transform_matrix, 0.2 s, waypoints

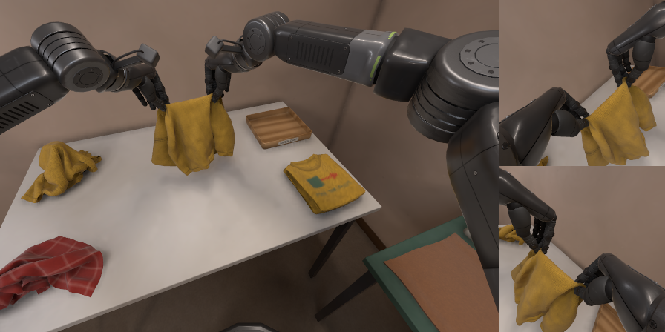R 636 97 1074, 7 28 -96, 76 61 23, 0, tips 15 39 125, 22 52 126, 1 51 125, -12 47 121, -28 49 109. L 590 219 1073, 24 -17 -96, -97 -4 -23, 0, tips 15 -43 124, 23 -54 127, 3 -50 125, -13 -47 122, -27 -49 109. Base. Head 0 42. Camera 111 2 1349, 69 0 -72, 0 -100 0
right matrix: -0.645 0.761 0.068 0.636 0.745 0.606 0.279 0.097 0.171 0.230 -0.958 1.074; gripper: 0.000; thumb: 0.015 0.039 0.125; index: 0.022 0.052 0.126; middle: 0.001 0.051 0.125; ring: -0.012 0.047 0.121; little: -0.028 0.049 0.109
left matrix: -0.003 -0.972 0.236 0.590 -0.985 -0.038 -0.168 0.219 0.173 -0.233 -0.957 1.073; gripper: 0.000; thumb: 0.015 -0.043 0.124; index: 0.023 -0.054 0.127; middle: 0.003 -0.050 0.125; ring: -0.013 -0.047 0.122; little: -0.027 -0.049 0.109
base: 0.000 0.000 0.000
head: 0.000 0.732

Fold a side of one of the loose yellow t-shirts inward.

right matrix: -0.646 0.759 0.081 0.629 0.745 0.604 0.283 0.097 0.165 0.243 -0.956 1.055; thumb: 0.021 0.080 0.101; index: 0.018 0.027 0.114; middle: 0.005 0.039 0.119; ring: -0.013 0.048 0.122; little: -0.028 0.050 0.109
left matrix: -0.003 -0.971 0.238 0.583 -0.985 -0.038 -0.166 0.221 0.170 -0.235 -0.957 1.054; thumb: 0.021 -0.083 0.100; index: 0.018 -0.027 0.113; middle: 0.005 -0.039 0.119; ring: -0.013 -0.048 0.122; little: -0.028 -0.049 0.109
head: -0.003 0.731
